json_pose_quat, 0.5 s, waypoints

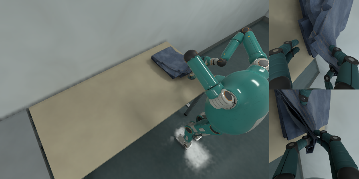R 451 -143 160, 83 9 -55, 55 3 83, 0, tips 0 -9 146, 12 7 147, -12 7 147. L 417 -42 98, 68 -28 -68, 63 -24 74, 83, tips 0 51 145, 12 -50 147, -12 -50 146. Base. Camera -20 960 1195, 43 -35 -83, -59 -81 3
{"right": {"position": [0.451, -0.143, 0.160], "rotation": [0.311, 0.599, 0.647, 0.355], "gripper": 0.000, "thumb": [0.000, -0.009, 0.146], "index": [0.012, 0.007, 0.147], "middle": [-0.012, 0.007, 0.147]}, "left": {"position": [0.417, -0.042, 0.098], "rotation": [0.334, 0.756, 0.516, 0.223], "gripper": 0.083, "thumb": [0.000, 0.051, 0.145], "index": [0.012, -0.050, 0.147], "middle": [-0.012, -0.050, 0.146]}, "base": [0.000, 0.000, 0.000]}

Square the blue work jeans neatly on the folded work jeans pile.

{"right": {"position": [0.450, -0.143, 0.160], "thumb": [0.000, 0.023, 0.125], "index": [0.012, -0.019, 0.132], "middle": [-0.012, -0.018, 0.132]}, "left": {"position": [0.460, -0.064, 0.103], "rotation": [0.391, 0.717, 0.508, 0.273], "gripper": 0.084, "middle": [-0.012, -0.051, 0.146]}}
